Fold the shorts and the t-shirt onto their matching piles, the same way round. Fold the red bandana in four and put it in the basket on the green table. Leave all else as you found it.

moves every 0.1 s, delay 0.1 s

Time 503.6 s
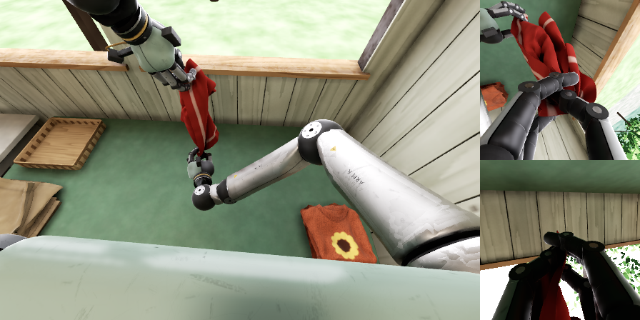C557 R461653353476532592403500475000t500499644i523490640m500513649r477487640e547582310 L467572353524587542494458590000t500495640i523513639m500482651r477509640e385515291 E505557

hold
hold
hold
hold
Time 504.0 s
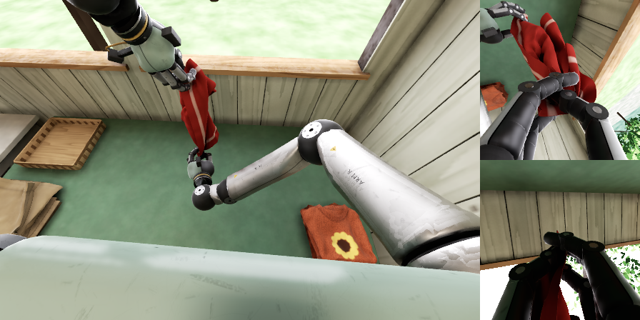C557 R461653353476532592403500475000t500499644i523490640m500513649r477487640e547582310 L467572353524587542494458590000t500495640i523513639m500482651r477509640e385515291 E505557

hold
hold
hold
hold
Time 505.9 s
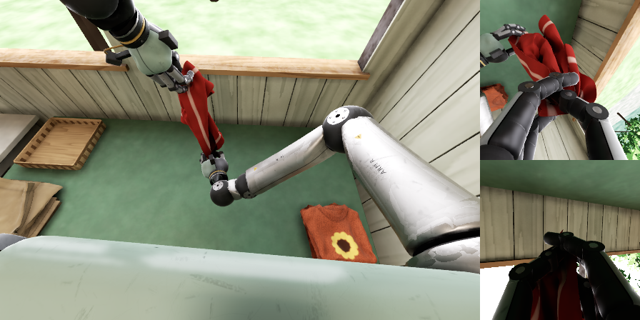C557 R473652353472538588406509466000t500499643i523490640m500513649r477487640e559576313 L465573354524587542494458590000t500495640i523513639m500482651r477509640e383514289 E505557

R534494499496492490500 L494504500
R533491498496493490500 L495503500
R531487499496492490500t500515490 L495503500
R531484499496492490500t500513491e545482492 L494504499r500501500
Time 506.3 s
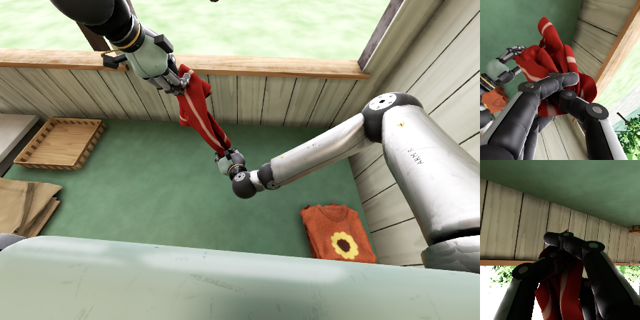C557 R487650353468546583413520455000t500507639i523490640m500516650r477487640e576568314 L462575354524587542494458590000t500495640i523513639m500482651r477509640e381516288 E505557

R531481499497492491500m500471487e541481490 L494504499
R530480499497492491500t500514491i500499500m500469487e541483487 L495504499
R529480499496492490500e537483486 L495504499
R528478499496492490500e529477487 L495504500
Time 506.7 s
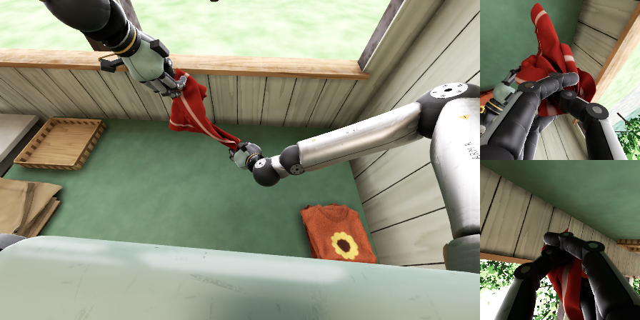C557 R501642353466557575424531442000t500506640i523489640m500518651r477487640e595560309 L459578355524587542494458590000t500495640i523513639m500482651r477510640e379518287 E505557

R527476500496492490500 L494504500
R525475500496492489500 L494504500
R523474500496493489500t500514490 L494503500
R520473499496493490500 L494503500
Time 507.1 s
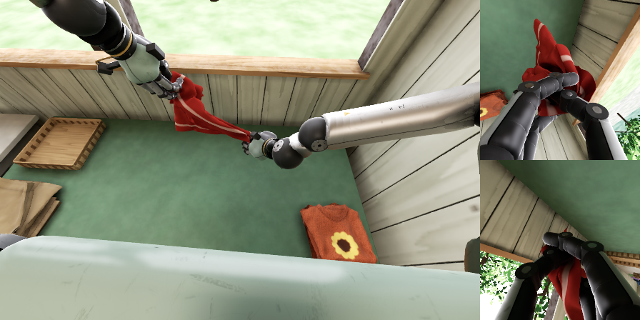C557 R512631352467566567438538432000t500507640i523489640m500518651r477487640e606548304 L456580355524587542494458591000t500495640i523513639m500482651r477510640e377520286 E505557

R518471500496492490500 L494504500
R517469500496492490500e504465491 L494504499
R516468500496493490500e501465491 L494504499
R513467500497492490500e499467491 L494504499
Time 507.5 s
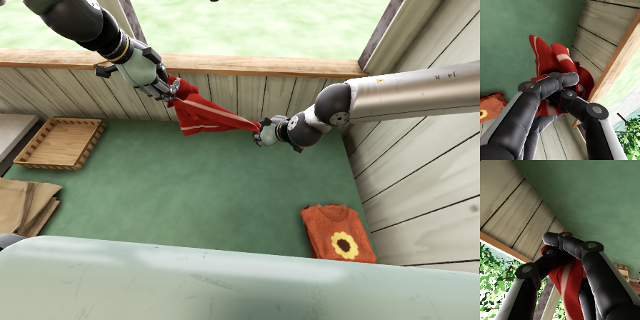C557 R520619353470574560452542423000t500508639i523489640m500518651r477487640e610535300 L453582356524587542494458590000t500495640i523513639m500482651r477510640e375522284 E505557

R509467500497492490500 L494504500
R504467501496493490500 L494503500m500530488
R501467501496493490500 L494504500
R500466501497493490500 L494504500
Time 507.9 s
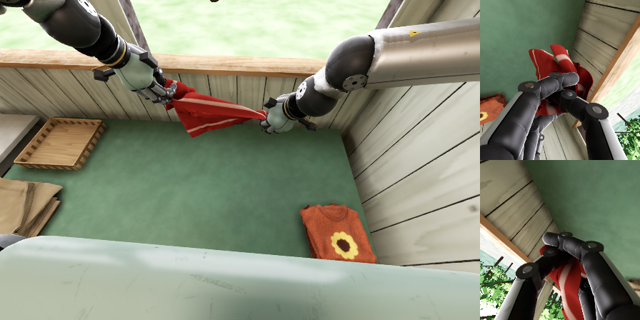C557 R523605353475581552468544416000t500508639i523489640m500518651r477487640e609521296 L450584356524587542494458591000t500495640i523513639m500481651r477510640e373524283 E505557

R500466501497493491500 L494503500
R501470500497493492500 L495502499t500484489
R501474499497494493500e488480495 L497502499
R501481499498496495500 L498501499r500501500
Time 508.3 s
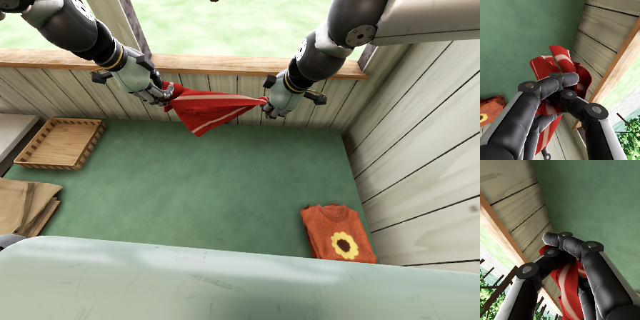C557 R524592353481587546482543412000t500509639i523489640m500518651r477488640e605511294 L448586357524587542494458590000t500494640i523513639m500481651r477510640e372526282 E505557

R502486500499498497500 L498501499
R502493500
R502498499500499500500 Lt500484488m500531487
hold
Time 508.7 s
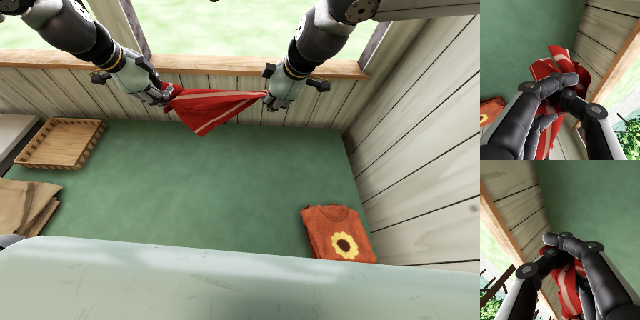C557 R523587354484588544487543410000t500508639i523489640m500518651r477488641e602506292 L447587357524587542494458590000t500494640i523513639m500481651r477511640e372527282 E505557

R502500498500500500500
hold
Lt500484489
hold
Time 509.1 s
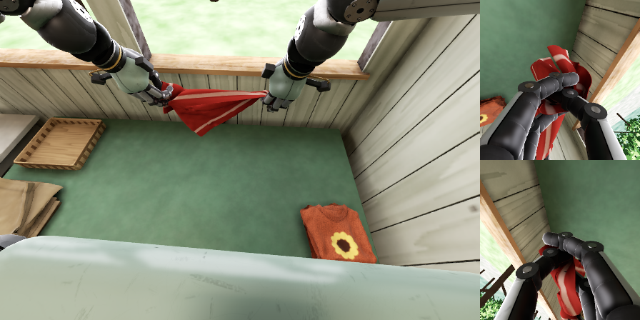C557 R523587353484588544487542410000t500508639i523489640m500518651r477488641e601506292 L447587357524587542494458590000t500494640i523513639m500481651r477511640e372527281 E505557

hold
hold
hold
hold
hold
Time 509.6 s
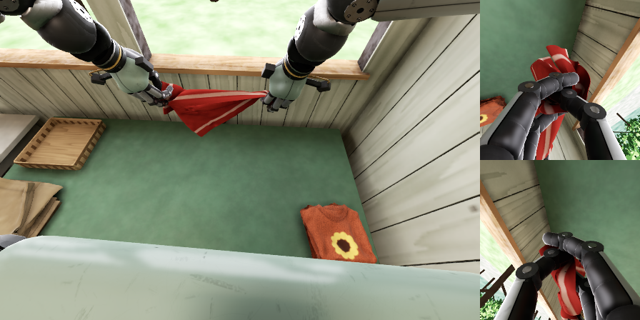C557 R523587353484588544487542410000t500509639i523489640m500518651r477489641e601506292 L447587357524587542494458590000t500493640i523513639m500480651r477511640e372527281 E505557

hold
hold
hold
hold
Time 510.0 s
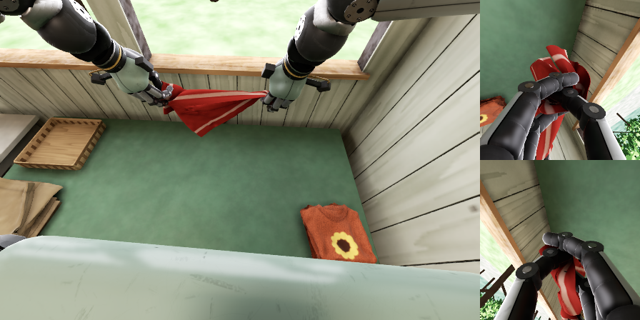C557 R523587353484588544487542410000t500508639i523489640m500518651r477489641e601506292 L447587357524587542493458590000t500494641i523513639m500480651r477511640e372527281 E505557

hold
R500498499 L501504498500498498500m500532487
R498497500500500500500 L501510497500496496500
R495496501500500499500 L500516497501495493500
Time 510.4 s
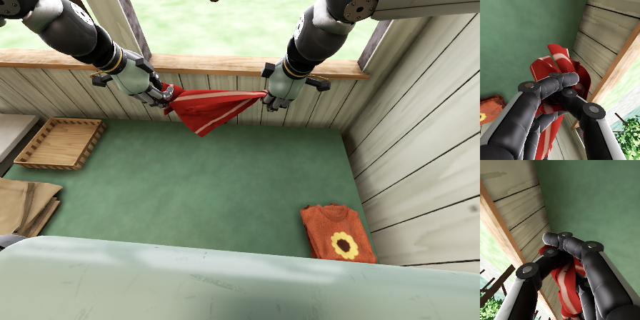C557 R523586353484588544487542410000t500508639i523489640m500518651r477489641e601506292 L447588357525587543492458590000t500493640i523513639m500480651r477511640e371528281 E505557

R492495501500500498500 L500522496501494491500
R490494501500500498500 L500526496501492490500
R490493501500500498500 L501527496501491489500
R491492501500500498500 L503526495501491488500
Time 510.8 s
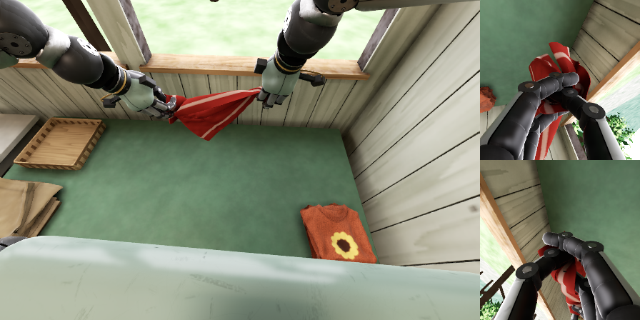C557 R520585354486589544489542410000t500509639i523489640m500518651r477488641e596504294 L447597356531583546478459589000t500494641i523513639m500480651r477511640e367535277 E505557

R491492501500500497500 L504526495502491488500
R491492501501500497500 L506525496502491488500
R490493501501500498500 L507526496501491487500
R491493502500500498500 L507524495501492487500
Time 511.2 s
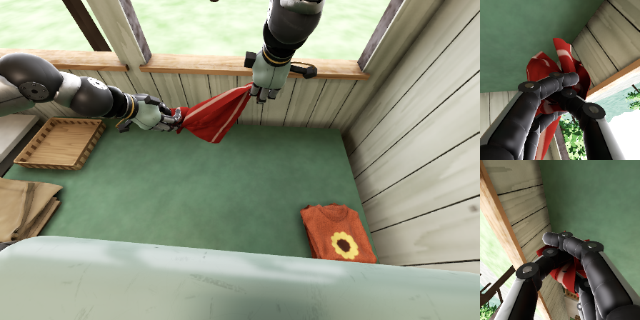C557 R515581356491589544490543410000t500508639i523489640m500518651r477488641e589501295 L449610355539575553457464583000t500493640i523513639m500480651r477511640e363544271 E505557

R491493502500500497500 L508523495501491488500
R490492501500500497500 L510522496502491488500e499509497
R491492501500500498500 L511521495502491488500e500507499
R491492501500500498500 L512520495501491488500
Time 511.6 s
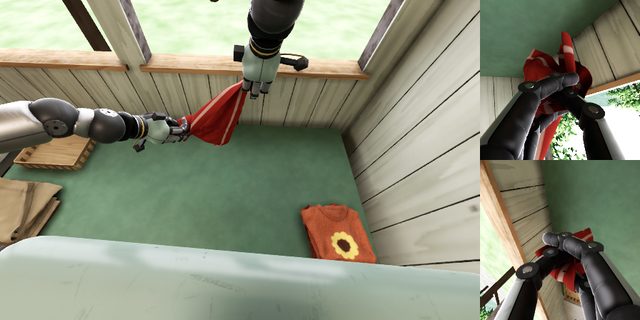C557 R510578357494590544492543410000t500508639i523489640m500518651r477488641e582499296 L453620353544566560440472575000t500494641i523513639m500480651r477511640e362550267 E505557

R491492501500500498500 L514520495501491488500
R491492502500500498500 L515518495502491488500
R491492502500500497500 L516516495502491488500e505516511
R491492501500500497500 L518516495501491488500
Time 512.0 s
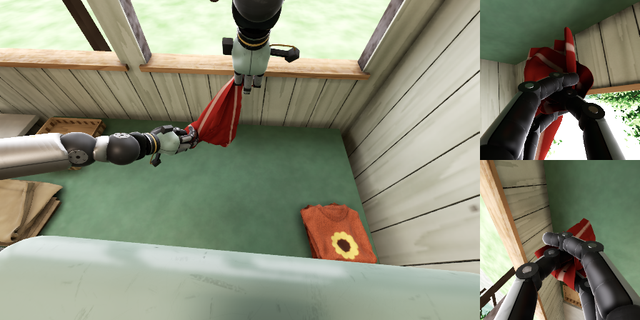C557 R506575358497590544494543410000t500509639i523489640m500518651r477489641e575497296 L458628352546557568426483565000t500493640i523513639m500480651r477511640e362554269 E505557

R491492501500500498500e482494498 L519515495501492488500
R492492501500500498500e483493496 L518512495501493489500
R494494500e485493496 L515509496501493491500
R496494500e488494496 L512507496501495494500
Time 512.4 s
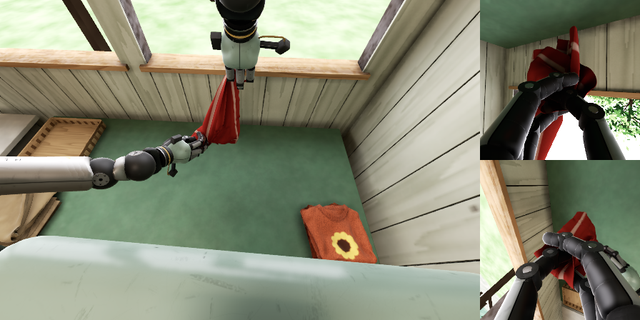C557 R501573359501590543496543410000t500508639i523489640m500518651r477490642e567494295 L466634350547549574417497555000t500493640i523513639m500480652r477511640e366561276 E505557

R498495500500500500500e491495496 L509504497501497497500
L506503497
hold
L501501499500500500500
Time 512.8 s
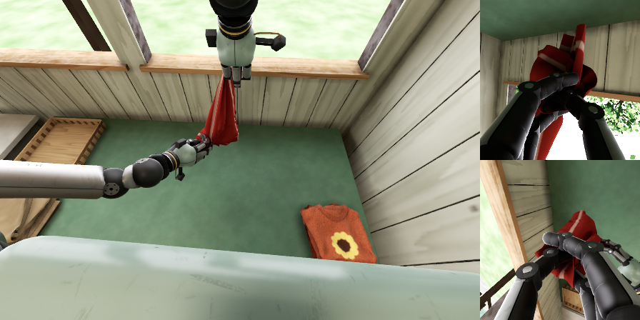C557 R500572360502590543496543410000t500508639i523489640m500518651r477491642e563492294 L468636350546546576414500551000t500493640i523513639m500480652r477511640e369565280 E505557

hold
hold
L501499499500500500500
hold
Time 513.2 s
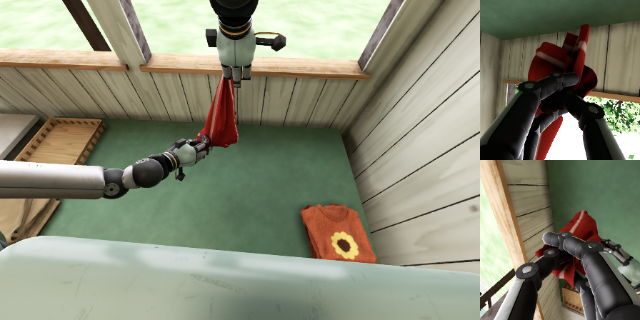C557 R500572360502590543496543410000t500509639i523489640m500518651r477491642e563492294 L468636350546545576414501551000t500492640i523513639m500480652r477511640e369565280 E505557

hold
hold
hold
R501498498500500500500 Lt500488491i500497502m500529488r500497501
